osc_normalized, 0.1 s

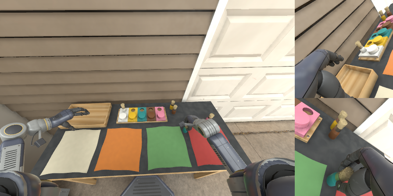R 425 -283 61, 0 0 -100, 98 -17 0, 19, tips 15 29 124, 23 62 125, 6 62 125, -9 40 59, -20 39 54. L 441 386 153, 32 -27 -91, -69 58 -42, 96, tips 15 12 123, 21 -106 124, 4 -106 125, -13 -107 122, -28 -104 102. Base. Camera 113 -3 673, 70 -3 -72, -4 -100 0

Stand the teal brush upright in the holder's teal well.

[0.000, 0.000, 0.044, 0.000, 0.000, 0.000, 0.92, 0.000, 0.000, 0.000, 0.000, 0.000, 0.000, 0.000, 0.000, 0.000, 0.000, 0.000, 0.000, 0.000, 0.000, 0.000, 0.000, 0.000, 0.000, 0.000, 0.000, 0.000, -1.00, 0.000, 0.000, 0.000, 0.000, 0.000, 0.000, 0.000, 0.000, 0.000, 0.000, 0.000, 0.000, 0.000, 0.000, 0.000, 0.000, 0.000, 0.000]
